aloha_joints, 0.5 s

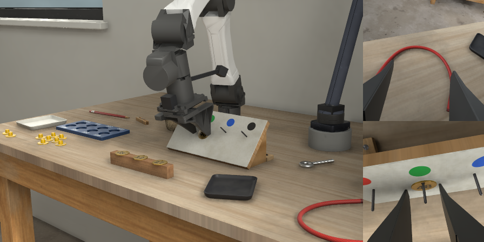R joints 30 20 97 72 85 16, 283 -139 60, -20 0 -98, -23 97 4, 40. L joints -56 -39 162 36 31 118, 286 341 116, 82 -31 -48, -33 -94 5, 75. Camera 1005 806 361, -56 -80 -23, -81 58 -2
[-0.986, -0.682, 2.821, 0.625, 0.545, 2.059, 1.00, 0.522, 0.358, 1.696, 1.262, 1.475, 0.281, 0.53]

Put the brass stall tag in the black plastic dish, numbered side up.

[-0.986, -0.682, 2.821, 0.625, 0.545, 2.059, 1.00, 0.522, 0.348, 1.706, 1.251, 1.473, 0.281, 0.39]
